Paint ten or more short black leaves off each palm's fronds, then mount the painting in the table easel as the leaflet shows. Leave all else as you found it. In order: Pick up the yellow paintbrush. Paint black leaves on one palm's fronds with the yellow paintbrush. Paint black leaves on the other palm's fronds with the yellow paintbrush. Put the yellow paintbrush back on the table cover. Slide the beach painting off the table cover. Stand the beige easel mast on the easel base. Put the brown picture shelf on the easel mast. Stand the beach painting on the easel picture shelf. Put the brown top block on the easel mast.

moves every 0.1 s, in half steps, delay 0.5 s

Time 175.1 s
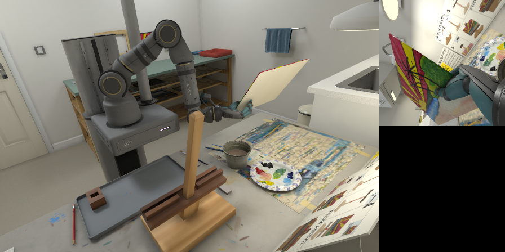C526 R550575438580461546560538430000t513534604i518544605m501543604e484509446

R423494407493500492500e507530448
R422496409493500492500e494524424
R418500412495500493500e463508382
R415504415495500493500e432500354
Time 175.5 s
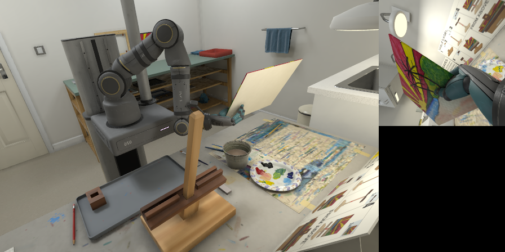C526 R538573421578460549562531427000t513534604i518544605m501543604e484511439

R411504417495500493500e415498359
R411506422494500495500e411506380
R409510425495500496500e411510399
R408512425495500496500e413518414
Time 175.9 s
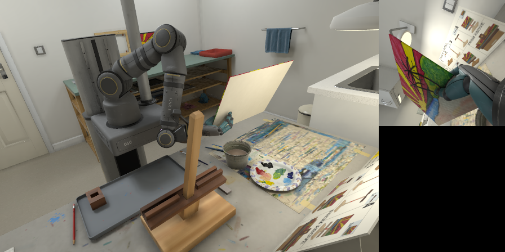C526 R524572405576460551563524426000t513534604i518544605m501543604e483515425

R405514425e412522424
R407514426497500496500e413524436
R407514426497500496500e413526445
R409514427497500496500e413528454
